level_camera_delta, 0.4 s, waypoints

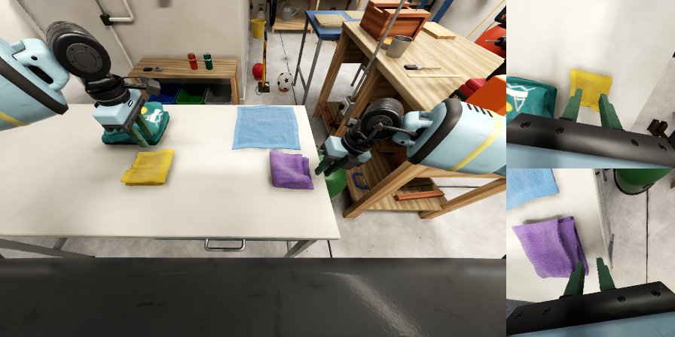R 218 434 294, -27 96 0, 96 27 -1, 23. L -296 329 336, 0 100 3, 1 3 -100, 32. Base. Head 0 55. Camera 1303, 0 82 57, 100 0 0

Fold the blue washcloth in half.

R495461512498513482504 L500500500 B500500500
